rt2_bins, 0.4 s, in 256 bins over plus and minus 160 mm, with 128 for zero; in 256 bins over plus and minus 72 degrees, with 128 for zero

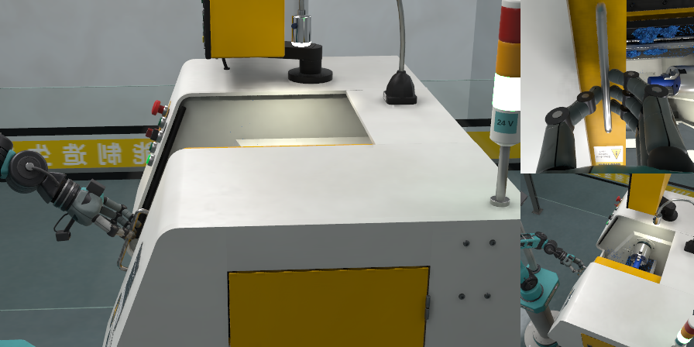R 347 144 1172, 83 -1 -56, 1 100 -1, 4, tips 0 -11 121, 19 8 123, 0 7 123, -19 5 123. Camera 529 -1418 1871, 5 94 -35, 100 -5 -1

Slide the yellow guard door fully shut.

0 128 178 128 129 127 127 255 128 132 125 128 127 127 128 126 128 128 127 128
